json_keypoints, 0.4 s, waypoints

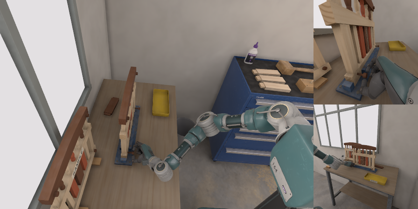R 624 -230 31, 74 -17 -65, 0 -97 25, 13, tips 17 27 106, 18 67 108, 7 44 73, -10 41 63, -21 39 57. Base. Camera 563 331 951, -4 -72 -70, -100 -3 9
{"arm": {"points": [535.1, -209.9, 108.8, 624.3, -214.2, 27.0, 624.2, -246.6, 35.4], "thumb": [17.2, 26.9, 106.3], "index": [18.0, 66.9, 108.2], "middle": [6.6, 43.7, 72.6], "ring": [-9.7, 41.1, 63.1], "little": [-21.5, 39.2, 57.4]}, "base": [0.0, 0.0, 0.000]}

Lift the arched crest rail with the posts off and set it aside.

{"arm": {"points": [502.9, -210.5, 148.2, 592.1, -215.0, 66.3, 592.0, -247.1, 74.7], "index": [17.8, 66.6, 108.2], "middle": [6.6, 44.1, 73.1], "ring": [-9.7, 39.9, 66.3], "little": [-20.8, 38.7, 59.5]}, "base": [-0.1, -0.1, 0.000]}
